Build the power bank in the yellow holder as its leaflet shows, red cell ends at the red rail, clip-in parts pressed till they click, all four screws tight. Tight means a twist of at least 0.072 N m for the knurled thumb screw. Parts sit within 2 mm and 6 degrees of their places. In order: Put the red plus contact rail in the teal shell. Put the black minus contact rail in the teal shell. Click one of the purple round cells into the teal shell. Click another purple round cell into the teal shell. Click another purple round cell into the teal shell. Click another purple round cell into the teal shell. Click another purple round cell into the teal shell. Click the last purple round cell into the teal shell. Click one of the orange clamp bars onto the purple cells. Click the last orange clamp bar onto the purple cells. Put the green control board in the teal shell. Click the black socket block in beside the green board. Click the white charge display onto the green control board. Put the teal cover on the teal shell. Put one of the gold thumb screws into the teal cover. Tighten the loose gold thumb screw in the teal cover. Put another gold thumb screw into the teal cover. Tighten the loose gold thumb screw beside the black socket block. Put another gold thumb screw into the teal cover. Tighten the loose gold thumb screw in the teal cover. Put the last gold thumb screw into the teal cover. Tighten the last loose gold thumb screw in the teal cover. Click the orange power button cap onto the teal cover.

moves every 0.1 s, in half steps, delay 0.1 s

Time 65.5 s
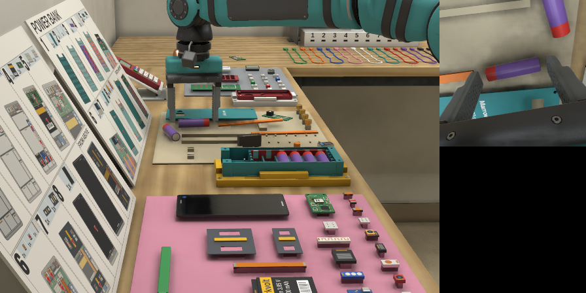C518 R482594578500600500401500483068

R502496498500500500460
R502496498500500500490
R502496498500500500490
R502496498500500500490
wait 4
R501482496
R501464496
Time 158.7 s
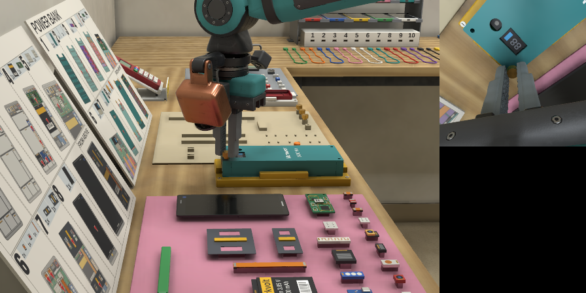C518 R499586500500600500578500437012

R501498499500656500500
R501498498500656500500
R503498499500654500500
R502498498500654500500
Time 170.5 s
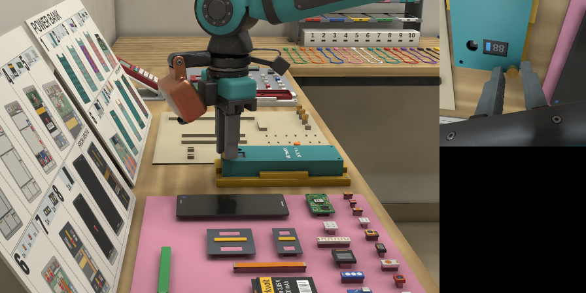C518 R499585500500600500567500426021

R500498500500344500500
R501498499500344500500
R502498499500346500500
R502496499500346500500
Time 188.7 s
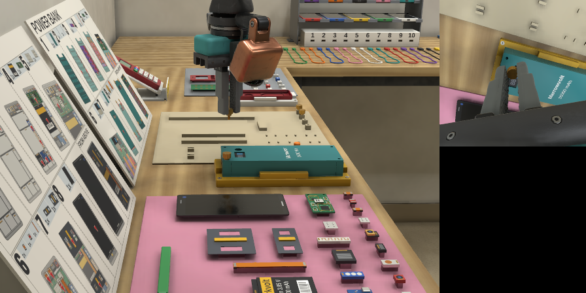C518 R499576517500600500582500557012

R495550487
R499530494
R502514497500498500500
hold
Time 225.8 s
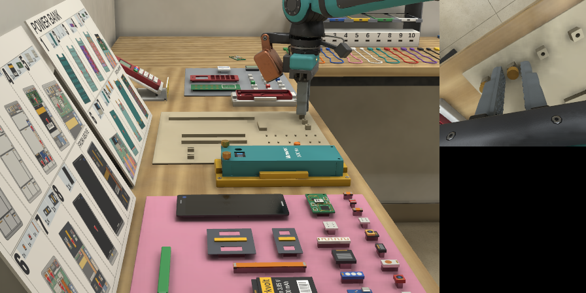C518 R541593595500600500473500404013

hold
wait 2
R499482498
R501466498
R501438498
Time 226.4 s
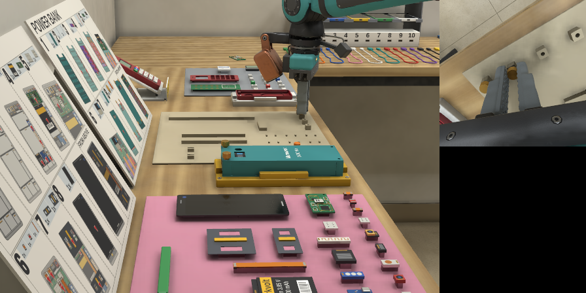C518 R540592595500600500473500404012

R502414493501496502500
R503396481501488502500
R503390464500474500500
R504400435500452500500
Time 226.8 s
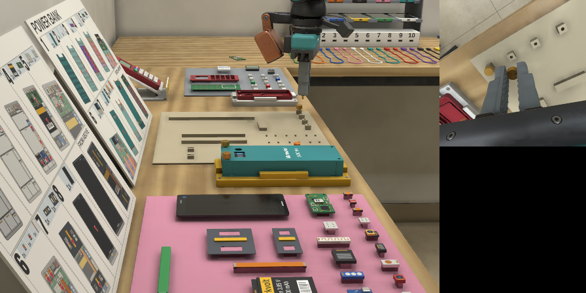C518 R541579593500600500478500402012

R505416406500430500500
R508442377500410500500
R508464359500398500500
R508480348498388500500
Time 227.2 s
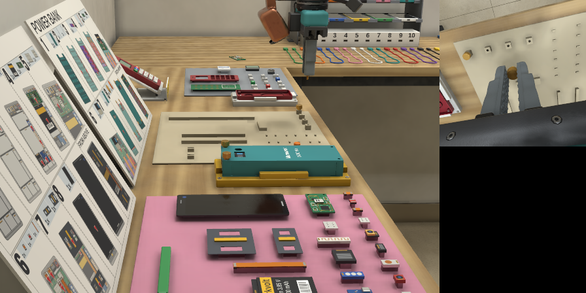C518 R541568577500600501519501402012

R508490345498386500500
R507492341498382499500
R509494341500382500500
R508494340500382500500
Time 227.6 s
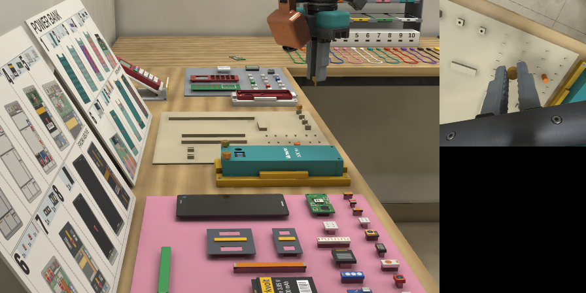C518 R542567554500600501572500431012

R509494342500382500500
R509494341499382498500
R510496342499382498500
R509500345498384501500
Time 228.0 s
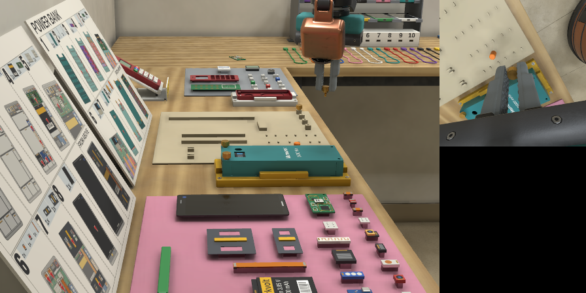C518 R543567530500600501599500486012

R507510350498390500500
R506528366498402500500
R505550387500418500500
R504568418500440500500
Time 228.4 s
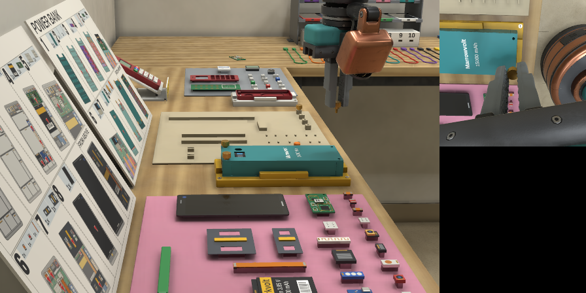C518 R544570509500600501592500540012

R504576445500460500500
R504568471498476499500
R502554485
R502532494
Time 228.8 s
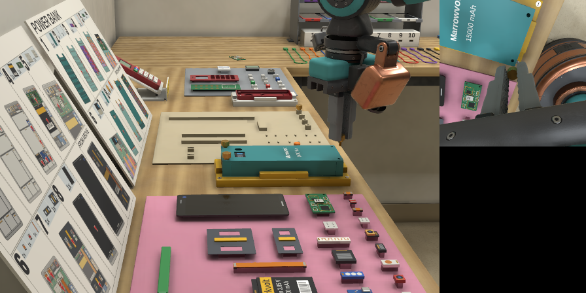C518 R544581502500600500583500556012

hold
hold
hold
hold
hold
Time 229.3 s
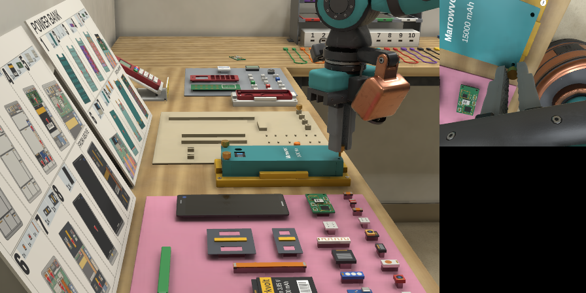C518 R544583502500600500583500556012

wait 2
R502500501
R502504501
R502510501
R501512498
R501512498
R501508498
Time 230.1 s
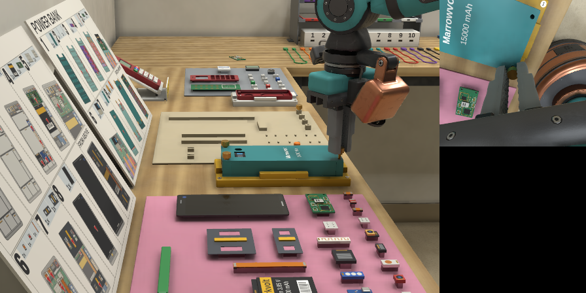C518 R544585502500600500583500556012

hold
hold
R502500497500546500500
R502500497500592500500
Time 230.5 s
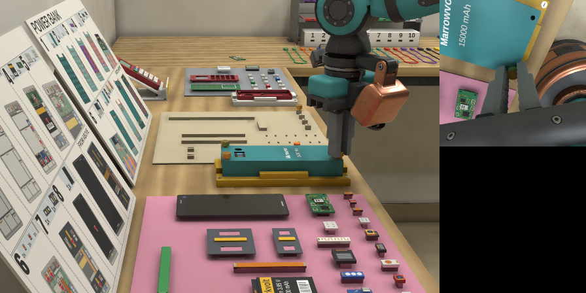C518 R544586502500600500584500554012

R502500497500630500500
R502500496500646500500
R501500496500652500500
R500500496500656500500
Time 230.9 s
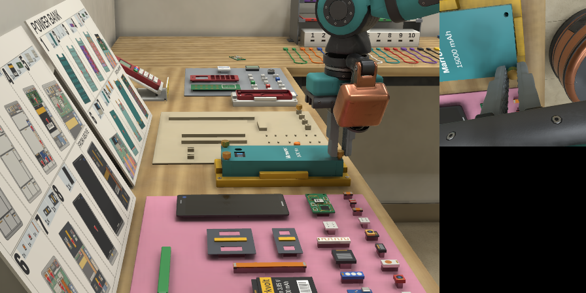C518 R545586502500600500599500486012

R500500498500656500500
R499500498500656500500
R501500497500656500500
R500500497501656501500
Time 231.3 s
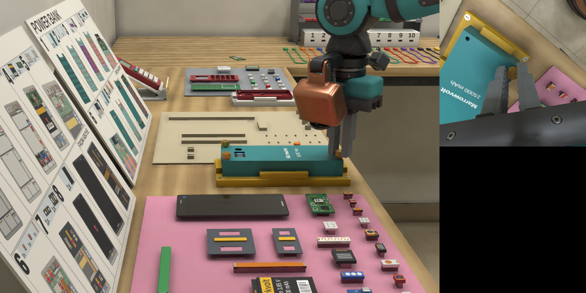C518 R545586502500600500566500425012

R500500497502656501500
R499500497502656501500
R498500498500656500500
R498500498500658502500
